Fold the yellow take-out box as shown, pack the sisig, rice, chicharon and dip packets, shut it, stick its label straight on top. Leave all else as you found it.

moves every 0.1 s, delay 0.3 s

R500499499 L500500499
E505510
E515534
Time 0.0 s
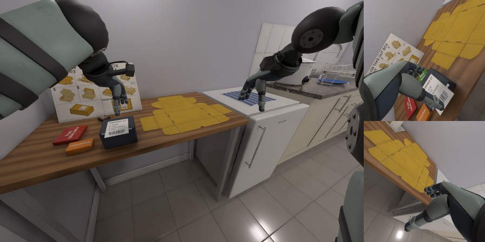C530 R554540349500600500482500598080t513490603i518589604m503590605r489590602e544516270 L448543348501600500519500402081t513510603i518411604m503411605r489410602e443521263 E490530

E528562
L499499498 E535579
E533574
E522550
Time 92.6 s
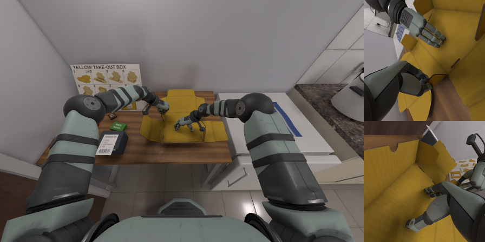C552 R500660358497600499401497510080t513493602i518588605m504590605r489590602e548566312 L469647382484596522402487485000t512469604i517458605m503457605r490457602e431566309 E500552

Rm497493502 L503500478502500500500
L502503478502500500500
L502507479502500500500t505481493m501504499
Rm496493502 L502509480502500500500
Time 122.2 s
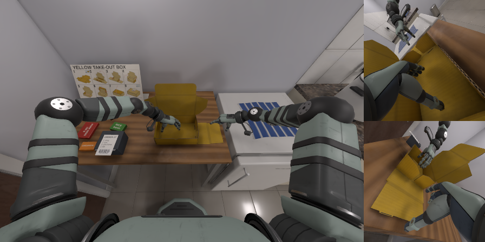C552 R551650357477597508408476530061t513489603i513590603m505536562r492533555e585561302 L482650352501600496402500480081t513510603i518411604m503411606r489410602e418565304 E500552

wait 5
R499501499t500507502i500493502 L502511501
R499503499t500510499i500489498 L505522504501501500500
R500506500t500513494i500487493 L504520503
R501509500t500513488i500489488 L501512501
R502510499t500510491i499495494 L499509499
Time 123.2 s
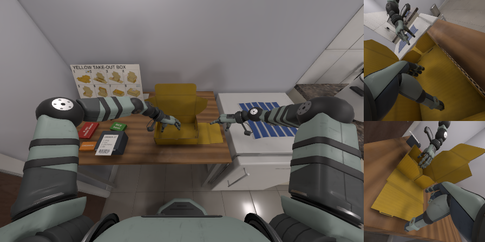C552 R551650357477597508408476530059t513490603i513588604m505536562r492533555e585562302 L483652353501600496402500480081t513510603i518411604m503411606r489410602e419567305 E500552

R502510499t500507499i500493499m500500499r500500499 L499508498
R501510499500501500500t500500498i500500498m501500500r499500500 L499510498
R501511500t500502498i500499499 L498512498
R502512502t500510497i501491498m500500498r500501499 L498512498
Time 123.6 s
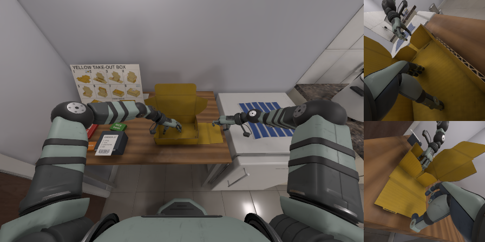C552 R552654357477597508408476530034t513507595i513572595m505536562r492533555e585565303 L484659354501600497402501481081t513510603i518411604m503411605r489410602e421571307 E500552

R502511502t501518496i502482496m500500497r500500497 L498512498498500503500
R501509501t500497498i500503498m500500501r500500501
R500508501t500494498i499506498m500500502
R500506501t499489500i498511499 Lt499498501m499499502
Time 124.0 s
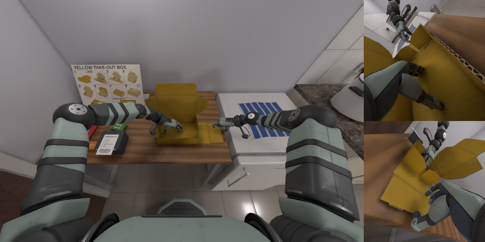C552 R553659358477597508408475531028t513512593i513568595m506536562r491534555e586571305 L484660355504600499402503481081t513511603i518411604m504411604r489410602e421573308 E500552

R500505500i499504499
R500503500 Lm499498502
Rt499497500i500501500
Rt499496500 Lt499498500
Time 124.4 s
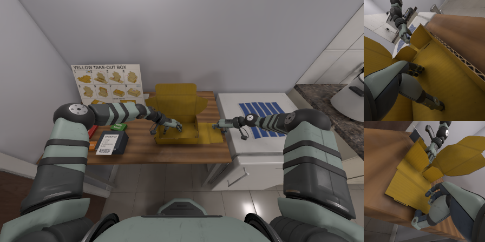C552 R553663359477597508408476531027t513512591i513567592m505536562r491534556e586574305 L484660355504600499402503481081t513512603i518411604m504411604r489410602e421573308 E500552

hold
R500503500499500499500t500496500
R497503500499500497500t500496500
R494503500498500496500t500496500
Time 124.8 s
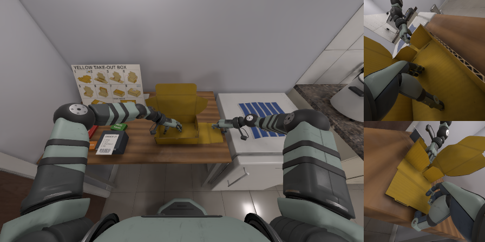C552 R553663359477597508408476531029t513511591i513569592m505536562r491534556e586574306 L484660355504600499402503481081t513511603i518411604m504411605r489410602e421573308 E500552

R492503500498500497500
R492503500 Lt499497500
R491502499
R491502499t502501500 Lt499496501m499499502
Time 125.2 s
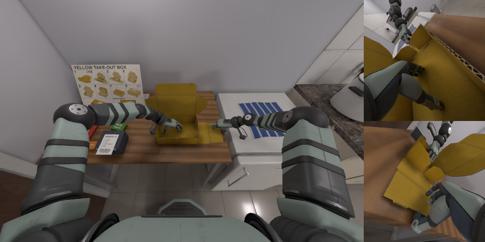C552 R551663359482598507407480531033t512507591i513570592m505536562r491534556e583571307 L484660355504600499402503481081t513511603i518411604m504410605r489410602e421573308 E500552

R493501499501500504500 Lt499495501
R494500499502500506500t504504500 Lt500495501
R494499500502499508500t504505499 Lm498497502
R494497500502499508500t505506499 Lt500496501
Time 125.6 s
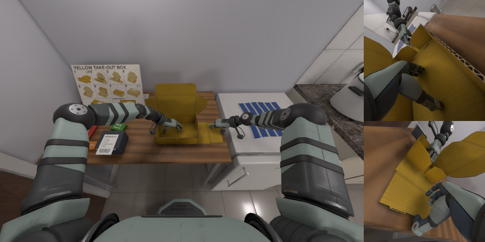C552 R549663359483598507407481532036t510504591i513570592m505536562r491534556e582571307 L484660356504600499402503481081t512510603i518411604m504412605r489410602e421573308 E500552

R493494499503500511500t505507499 Lt500497500m498496501
R492490499504500512500t505507498
R491489500503500509500
R489490500501499504500t505507497 Lm498494500
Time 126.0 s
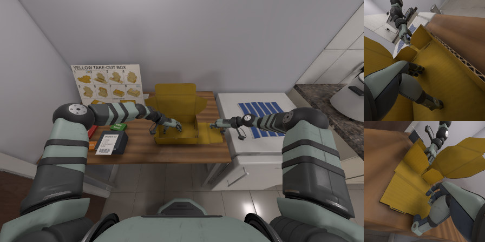C552 R549661359473596510409471531035t511505592i513570592m505536562r491534556e586575305 L484659355504600499402504481081t513508603i518411604m504413606r489410602e420573308 E500552

R486489500499499501500t505507497 Lm498493500
R486487500499500499500t504505498 Lm499495500
R485486499499500498500 Lm500498500
R483485499499500498500t502502499e494481501 Lt501497501
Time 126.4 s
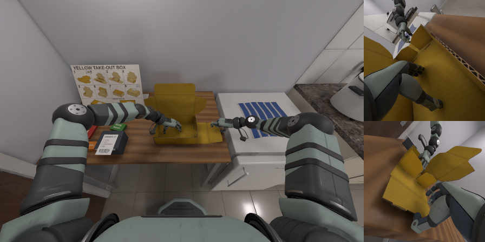C552 R548657359464592513412462529031t513509591i513570592m505536562r491534556e587574304 L483659356504600499402503481081t512508602i518411604m502409606r489410602e420573308 E500552

R480486499499500498500t502501499 Lm502502501
R478488499499500498500 Lm502503501
R477492499499500498500t502499500 Lt502497501
R478494500499500498500t501498500 Lm503504501
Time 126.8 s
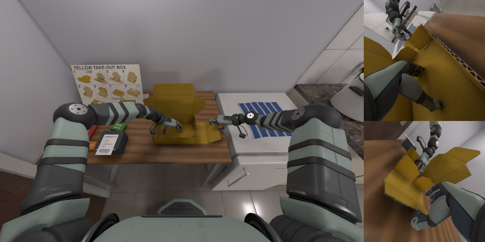C552 R545652359467594512411465530028t514512590i513570592m505536562r491534556e586567304 L484659356503600499402502480081t512509602i518411604m501406605r489410602e421573308 E500552

R482495500499500498500t499497501
R485498498499499498500t498500500i500499500 Lm503505502
R496507495499494496500t498501500i501495500 Lm503506502
R507514493498490494500i501492500 Lm503507503
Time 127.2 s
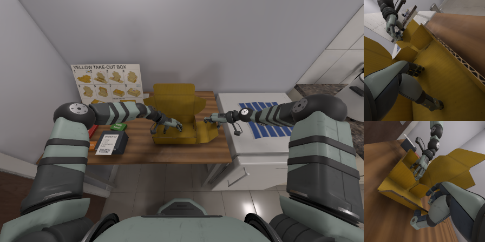C552 R536647358471595510410469531029t516511590i513570592m505536562r491534556e580559305 L484659355502600499402502480081t513509603i518411604m502406604r489410602e422572308 E500552

R509512495497493491500t499500500i501490500 Lm503508503
R505505498497497489500i501489500
R503500499498499491500i501489500 Lm503509503
R504500499499500493500t500501500i501491500
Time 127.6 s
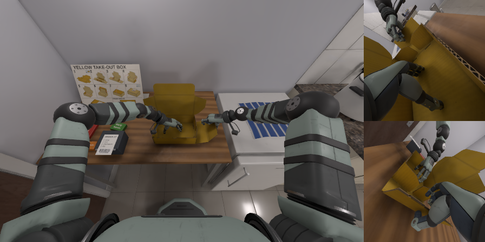C552 R536651356477597505405476523026t513511591i514564592m505536562r491534556e577560306 L484659355502600499402502480081t513510603i518411604m503407604r489410602e421572308 E500552

R503500500499501496500t501506499i501498498m500500499r500500499 Lm503510502
Ri500502498m500500498r500500498 Lm503511502
R500500500500500499500t501508499i500498498m500500498 Lm503512502
Rt501506499m500500498r500500498 Lm503512502
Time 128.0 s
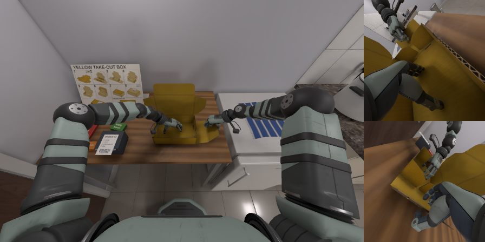C552 R538651355488599503403488521021t513511591i515552592m505536562r491534556e573557307 L484659355503600499402502480081t513510603i518411604m503407605r489410602e422572308 E500552

Rt501506499i501495499m500500498r500500498 Lm503512503
Rt501506499i501495499m500500498 Lm503513503
Rt501506499i501495499r500501498
Rt501507499i501494499m500500499 Lm503514502
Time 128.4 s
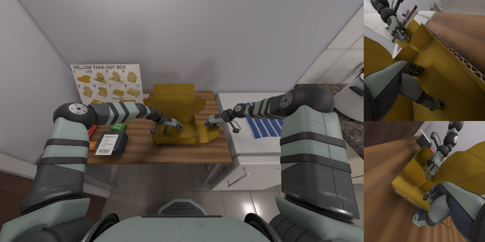C552 R539652355490599502403490522012t514519590i515551590m505536560r491534554e572556306 L484659355503600499402503480081t513510603i518411604m503408605r489410602e421572307 E500552

Rt501507498i501494499m500500499
Rt501508498i501494499 Lt500496501m503515502
Rt501508497i501494498m500500499r500500499
R498499500t501510496i501493497
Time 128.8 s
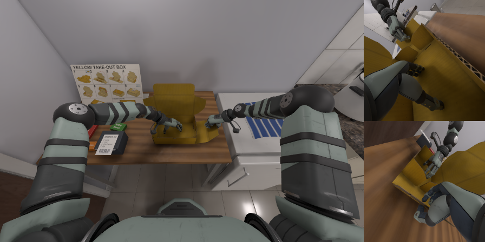C552 R539652355490599503403490522003t514525589i516545589m505536558r491534551e572556306 L484659355503600499402503480081t513510603i518411604m503408605r489410602e421572307 E500552

R496495500499500497500t501511495i501492496m500501498 Lm503515503
R494490500499500494500t501512495i501491496r500501499
R490485500498500491500t502513494i502490494 Lm503514503
R487481500497500489500t502515493i502489493
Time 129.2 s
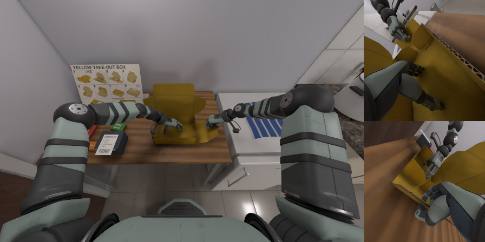C552 R538651355490600502403490522000t514527590i516542589m505536557r491535550e571555306 L484659355503600499402503480081t513510603i518411604m503410605r489410602e421572307 E500552

R482480500497500487500t502515492i502488492r500500499 Lm501511502
R477480500497501485500t502516491 Lm501509502
R473481500496501484500 Lm500508502
R470484500496500485500t503517490i502488491m500500499
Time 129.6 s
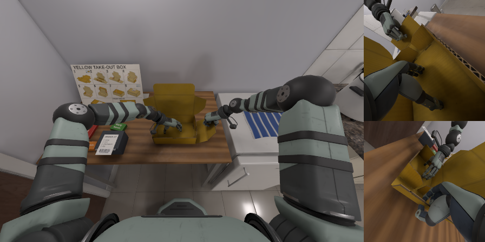C552 R534645355505600499402505522000t514527591i517541590m505537555r491536550e560546305 L485659355504600499402504480081t513509603i518411604m505414605r489410602e421573308 E500552

R467488500497500487500t504518489 Lm500507502
R471492500498500491500t503514492i502491493 Lm500506502
R495495500500500501500t501505497i500497498 Lm499506502
R522497500502501510500t500501499i500501500m500500501 Lm499505502
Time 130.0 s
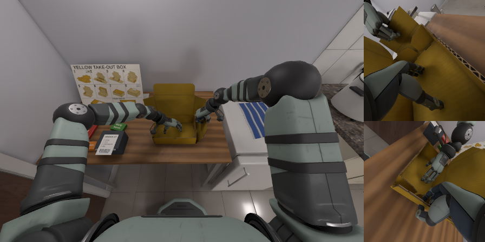C552 R525638355525597495406525521000t513527591i517540590m505537555r491536549e547541302 L485659355504600499402504481081t513509603i518411604m505414605r489410602e421573308 E500552

R537501500503501515500t500500499i500501501 Lm499505502
R538505500504500517500t500501499
R531505500504500517500 Lm499504502
R524499500503500514500t501499499i500501500
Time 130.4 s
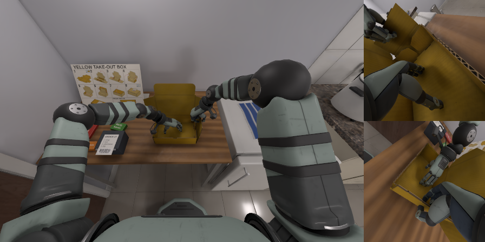C552 R523637355526596495406526521000t513526592i517540590m506537555r491536549e546540301 L485659355504600499402503481081t513508603i518411604m505413606r489410602e422572308 E500552

R516483500501500508500t501495499i500505500 Lm499503502
R509471500t501493498i499513499m500499503r500499503 Lm499502502
R503479499t500491500i498516500m500499504r500499504
R501493499t500492501i498514500m500500505r500499505 Lt502498500m499501502
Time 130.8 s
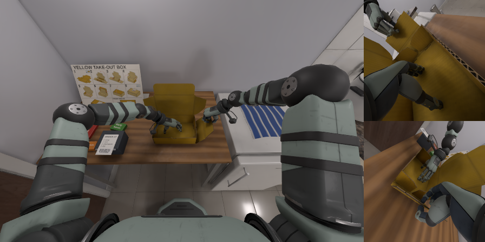C552 R536637356501600500402501522002t513525592i516542591m505537555r491536549e566542302 L484659355504600499402503481081t512509603i518411604m504413606r489410602e421573308 E500552

Rt498492500i498511500m500500504r500499504
Rt499491501i498510500 Lm499501501
Rt499491504i498509501 Lt503498500m499500501
Rt500495503
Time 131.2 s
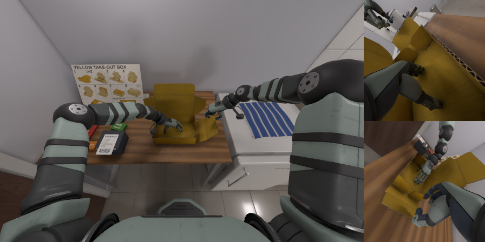C552 R537629356500600500402500522018t514516591i515557591m505536559r491535553e567539300 L485659356504600499402503481081t512508603i518411604m504412606r489410602e422573308 E500552

R500501501t500499500
R501502502t500502498 Lm498500501
Rt500502497 Lm498499501
Rt500502498 Lt503499501
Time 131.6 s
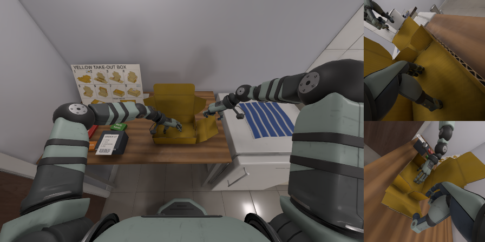C552 R537629356500600500402500522034t512506594i513568592m505536562r491534555e567539300 L484659355503600499402503481081t512508602i518411604m504412605r489410602e421573308 E500552

R501500500 Lt504499501
hold
Rm500500501 Lm498498501
hold
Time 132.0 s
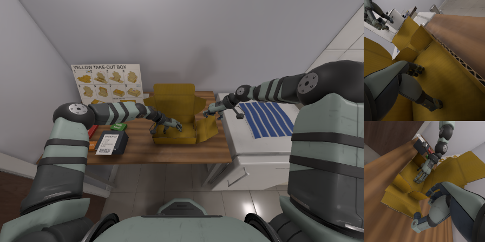C552 R538630356500600500402500522031t513509591i513569592m505536562r491534555e567539300 L484659355503600499402503481081t512508603i518411604m504412605r489410602e422573308 E500552

Rt500500501i500501501 Lm498497501
Rt501497506i500506507m499501510r500499505 Lt505499500
Rt501490511i502513512m498508526r500502523 Lm498496501
Rt499484511i503514511m498532539r498524543
Rt500484506i504510505m499550531r497548541 Lm498496501
Rt500491501i504503501m500544515r498553523 Lm498496501
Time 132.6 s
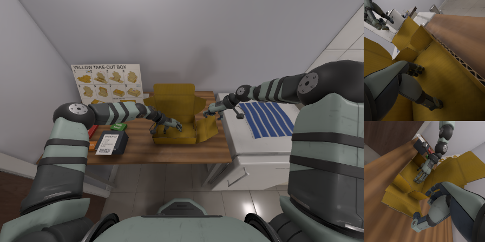C552 R538630356500600500402500522039t514505597i513577600m505537574r492532563e567539300 L484659355503600499402503481081t513508603i518411604m504412605r489410602e422573308 E500552

Rt500496499i503502499m501522502r501531505
Rm500509500r501516498
Rm500504500 Lm498495500
Lt502499500
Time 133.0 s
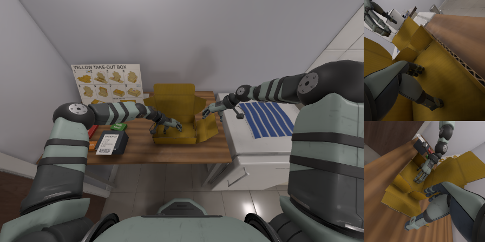C552 R538630356500600500402500522080t513491604i517584606m503584605r489581604e567539300 L484659355503600499402503481081t514507603i518411604m503411606r489410602e422573308 E500552

hold
Lm498495500
Lt501499500m498495500
hold
Lm498495500
hold
Ri500504499
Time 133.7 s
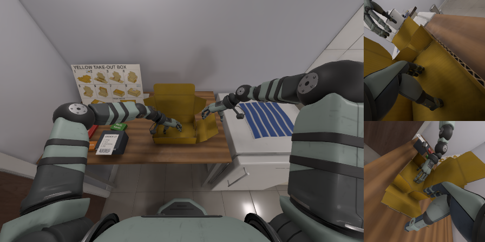C552 R538630356500600500402500522080t513490603i518585605m504589605r490590602e567539300 L484659355503600499402503481081t514507603i518411604m503411605r489410602e422573308 E500552

Lm498495500
Lt501499501
Lt500499501
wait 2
Lt500498500
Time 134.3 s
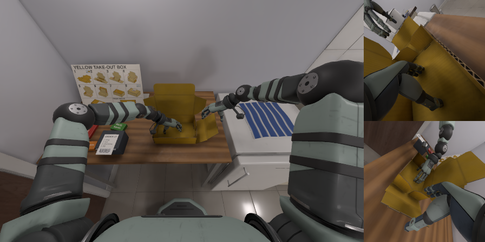C552 R538630356500600500402500522080t513490603i518589604m504589605r490590602e567539300 L484659355503600499402503481081t514507603i518411604m503410605r489410602e422572308 E500552

Lm500499501
Lm500500501
Lm500501501
R505501501503497501500t500508502i500497501m500497500r500497500 Lm501502502
R518504501510491503500t500511502i500494501m500494500r500494500 Lt499498501m501503502
R532507502513488505500t500512501i500491501m500491500r500491500 Lm501504502
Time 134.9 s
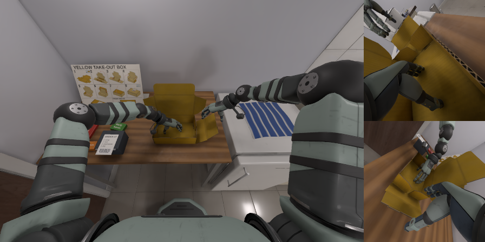C552 R538630356500600500402500522080t513489603i518589604m504589605r490590602e567539300 L484659355502600498402502481081t514508603i518411604m502406605r489410602e422572308 E500552

R540508501509491508500t500511500i500490500m500489500r500490500 Lm501505502
R539512501505494510500t500504500i500490500m500489500r500489500 Lt498498500m501505501
R526522501502497511500t500504500i500496500m500495500r500495500 Lm501506501
R512530501501498511500i500501500m500499500r500496500
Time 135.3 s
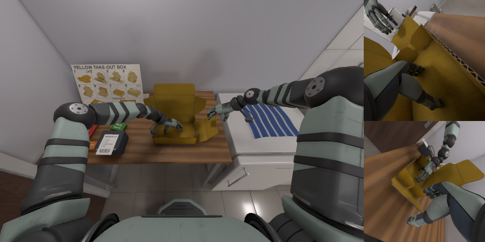C552 R549632357491599514401490508064t513502605i518579606m504580605r490580602e577544300 L485659355503600499402502480081t514508603i518411604m503407605r489410602e422572308 E500552

R499533501501498511500t500507500i500499500m499500500 Lm501506502
R491526500501499509500t500501500i500501500m500499500r500499500 Lm501507502
R485509500r500499500
R479493500500500502500i500498500m501500500 Lt497497501m502508503
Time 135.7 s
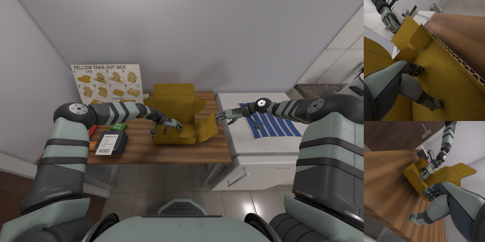C552 R555643358474595516404473503055t513507605i518575606m503574605r490574602e589563301 L484659355502600499402502480081t514509602i518411604m503407604r489410602e421572308 E500552

R474484500500499505500
R471483500500499508500t500499500 Lm502508503
R470486501501498509500m500501501 Lt497497500m502509503
R468490500501498509500
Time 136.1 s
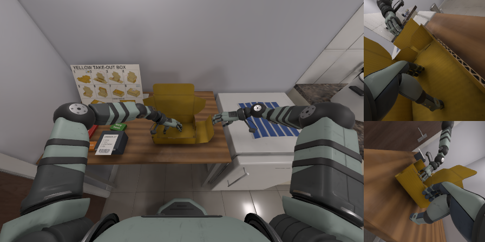C552 R548642358466593516406465502053t513507605i518574606m503572605r490573602e588565302 L484659355503600499402502480081t514509603i518411604m503408605r489410602e421573308 E500552

R467496500500498509500
R468500501500498510500 Lm502510502
R471504501501499510500 Lm502511502
R473509500501499509500 Lt496497500
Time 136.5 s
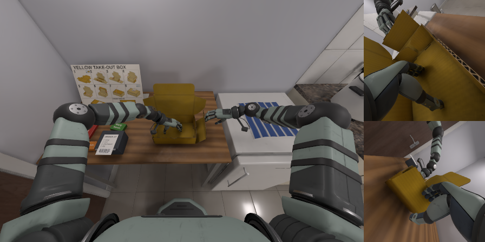C552 R535638358453587516412452500054t513506605i518573606m503573606r490573602e587567304 L484659355503600499402503480081t514509603i518411604m503408605r489410602e421573308 E500552

R476513500501499508500 Lm502512502
R479517500500499507500
R483520501500499507500 Lm502512502
R486519500500500503500t500502500i500497500m500497500r500497500
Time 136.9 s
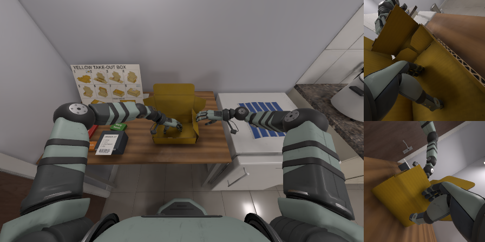C552 R523641358441579516420440497054t513506605i518573605m503573606r490573602e584577306 L485659355503600499402503480081t513509602i518411604m503408605r489410602e421573308 E500552

R486513500499501491500i500499500m500499499r500496500 Lm502513502
R486508499498502480500t500507500i500496500m500498499r500495500
R489507499498504475500
R493507499498504476500t500507500i500495500m500497500r500497500
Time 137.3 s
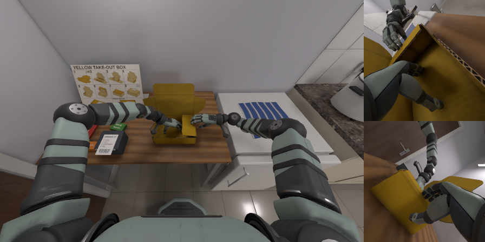C552 R516647358439578516421439498052t513507605i518573605m503572605r490571602e579584308 L484659355503600499402503480081t513509602i518411604m503409605r489410602e421573308 E500552

R494506499498503481500t500505499i500494500m500496500r500497500
R494505500499502486500t500505499i500494500m500496500r500496500 Lm502513503
R495506500499501488500t500504499i500494500m500496500r500496500
R496506500499501489500t500504500i500495500m500496500r500496500
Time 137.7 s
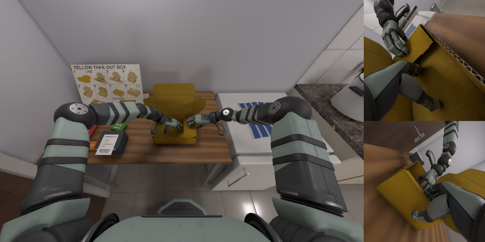C552 R515650357466593516406465502043t513514605i518570605m503570605r490567602e572567310 L485659355503600499402502480081t512508602i518411604m503410605r489410602e422573308 E500552

R497506500499502490500t500504500i500496500r500496500 Lm501509502
R499506500499502491500t501505500i500496500m500497500e489494500
R501506500499501491500t501507499i500496500m500497500r500499500 Lm500508502
R501506500498499491500t501508499i500495500m500496500r500499500 Lt498499500m500507502
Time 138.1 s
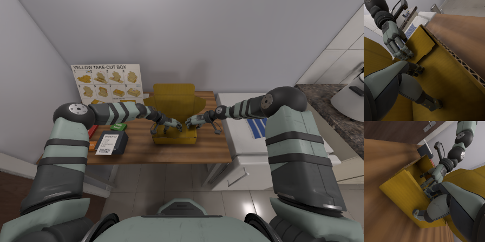C552 R513652357483597515402482505035t513517604i517565605m503565605r490563602e563560310 L485659355504600499402503480081t512507602i518411604m504413605r489410602e421573308 E500552

R501504500494494494500t501508498i500495499m500496499r500498500 Lm500506502
R502503500491489498500t501509498i500494499m500496499 Lt499499500m500505502
R503502500490487499500t501509498i500493499m500496500
R502502499492489497500t501509498i500493499m500496500r500498500 Lm499504503
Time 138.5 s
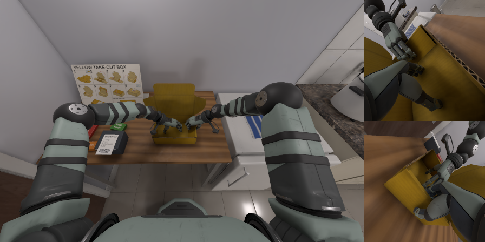C552 R514654357496599513400495505027t513522604i517561605m503562605r490561602e557556310 L485659355504600499402503481081t512507602i518411604m504413605r489410602e421573308 E500552

R501503498496494492500t500509498i500492499m500496500
R500504498500498488500t500510498i500490498m500495499r500498499 Lt499499501m499503502
R501506498501500486500t500511497i500489498r500498499 Lm498502502
R502507499500500488500t501513496r500498500 Lt500499500
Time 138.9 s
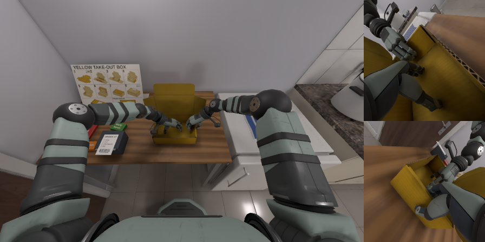C552 R515655357499600501401500489021t514526603i517560605m503559605r490559602e557563311 L485659355504600499402503481081t512507602i518411604m505413606r489410602e421572308 E500552

R504507499500500493500t501515495r500499500 Lm499501501
Rt501517494i500490497m501495499r500499500 Lt501500500
Rt501518493i500489497r500498500
Lt502501501m499501501
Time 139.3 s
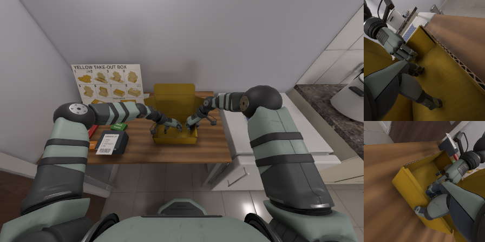C552 R515655357516599503402516489021t513524604i517558605m503558604r490556602e548559311 L485659355504600499402503481081t512506603i518411604m504412606r489410602e422573308 E500552

Rt501520493i500488497m500494499 Lt502500500
Rt501521492i500487497m500493499r500497499
Lm498500501
Rt501523491i501487497 Lt502501500m498500500
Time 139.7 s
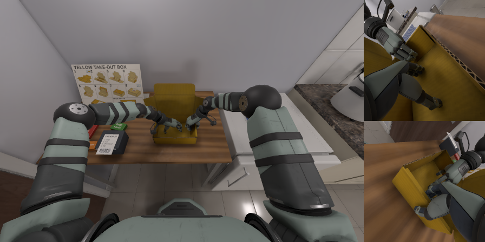C552 R515655357516599503402516489021t514525604i517558604m503558604r490555602e548559311 L485659355503600499402503481081t512506603i518411604m504412606r489410602e422573308 E500552

Lt503501500m498499500
Rt501525489i500486496m501493498
hold
Rt501526489i500484496m500492498 Lm498498501
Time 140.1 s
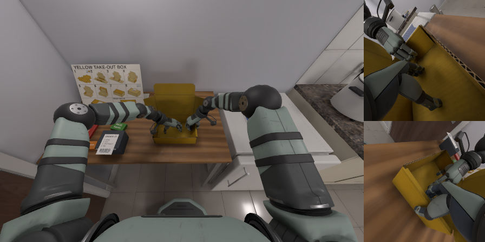C552 R515655357516599503402516489020t513525604i517558605m503558604r490554601e548559311 L485659355503600499402503481081t512506603i518411604m504412605r489410602e422573308 E500552

Rt502527488 Lt504501500
Rt502528487i500483495r500497499 Lm498498501
hold
Lm498497501
hold
Lt505501500
Lm498497501
Lm498497501
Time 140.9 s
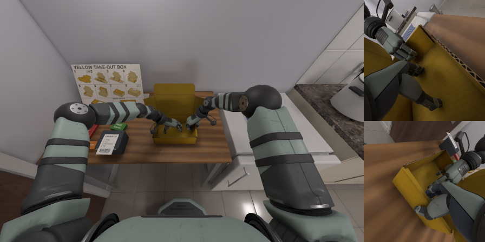C552 R515655357516599503402516489019t513525604i517557605m503558604r490554601e548559311 L485659355503600499402502481081t512506603i518411604m504412605r489410602e422572308 E500552

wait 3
R505506499499500501500t501529486m501491497 L493496498m498497501
R505506499498500504500 L490480498498501502500t501493504i500502501m499500501r500502500
R505505498499500506500 L502465494501503498500t497488503i500505501m501508500r500506500
R505504498499500506500 L515460485503504495500t496486501i500508501m501511499r500509500
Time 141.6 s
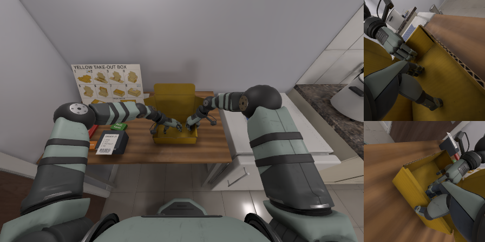C552 R515655357516599503402516489019t513525604i517557605m503558604r490554601e548559311 L485659355503600499402503481081t514506603i518411604m504411605r489410602e422573308 E500552

R505504498499501506500t501527487 L522463482505505492500t498493499i500509500m501511499r500510500e488485492
R504504498499501506500 L526470484508507491500i500510500m500510500r500510500e489494494
R502503498499500506500t501524489i500483494r500496499 L532481488512508489500i500510500m500510500r500511500
R502502498499499507500t501525488i500480493m500490497 L538490490516509488500t500500498i500511500m500510500r500511500
